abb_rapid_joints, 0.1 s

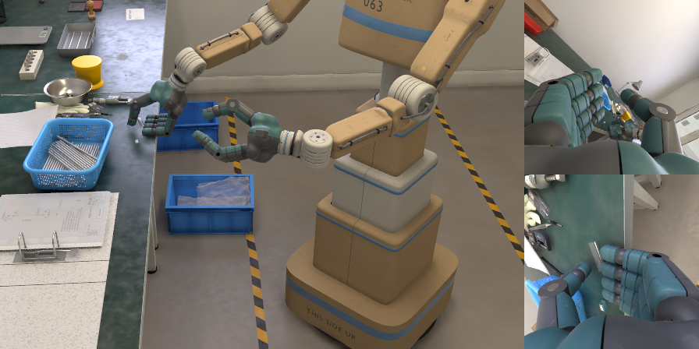R joints 7 34 82 9 -68 -127, 510 -584 765, 34 -41 -85, -54 65 -53, 21, tips 0 -54 183, 43 -7 167, 14 -7 167, -14 -7 167, -43 -7 167. L joints 40 -3 52 98 -50 48, 715 -114 1037, 45 -89 8, -56 -22 80, 32, tips 0 31 181, 43 -27 184, 14 -27 184, -14 -27 184, -43 -27 184. Torso joints 569. Camera 1769 927 1905, -64 -53 -56, -65 76 2
T_ROB_R: MoveAbsJ [6.5,34.3,81.7,8.7,-67.9,-127.0], vmax, fine, tool0;
T_ROB_R: g_MoveTo 21.1;
T_ROB_R: Set_thumb [0.0,-54.1,183.0];
T_ROB_R: Set_index [42.7,-7.3,167.3];
T_ROB_R: Set_middle [14.2,-7.3,167.3];
T_ROB_R: Set_ring [-14.2,-7.3,167.3];
T_ROB_R: Set_little [-42.7,-7.3,167.3];
T_ROB_L: MoveAbsJ [40.1,-2.8,51.7,98.3,-50.4,47.9], vmax, fine, tool0;
T_ROB_L: g_MoveTo 32.3;
T_ROB_L: Set_thumb [0.0,30.9,180.5];
T_ROB_L: Set_index [42.7,-27.1,183.8];
T_ROB_L: Set_middle [14.2,-27.1,183.8];
T_ROB_L: Set_ring [-14.2,-27.1,183.8];
T_ROB_L: Set_little [-42.7,-27.1,183.8];
Set_torso [569.0];

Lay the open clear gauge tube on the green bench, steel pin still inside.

T_ROB_R: MoveAbsJ [6.9,33.9,81.0,8.1,-67.9,-126.9], vmax, fine, tool0;
T_ROB_R: g_MoveTo 29.2;
T_ROB_R: Set_thumb [0.0,-61.2,182.5];
T_ROB_R: Set_index [42.7,-6.7,168.9];
T_ROB_R: Set_middle [14.2,-6.3,168.0];
T_ROB_R: Set_ring [-14.2,-6.8,168.9];
T_ROB_R: Set_little [-42.7,-6.4,168.0];
T_ROB_L: MoveAbsJ [40.2,-2.8,51.6,98.3,-50.4,47.9], vmax, fine, tool0;
T_ROB_L: g_MoveTo 32.5;
T_ROB_L: Set_thumb [0.0,31.3,180.9];
T_ROB_L: Set_index [42.7,-26.7,183.8];
T_ROB_L: Set_middle [14.2,-27.7,183.7];
T_ROB_L: Set_ring [-14.2,-26.7,183.8];
T_ROB_L: Set_little [-42.7,-26.7,183.8];
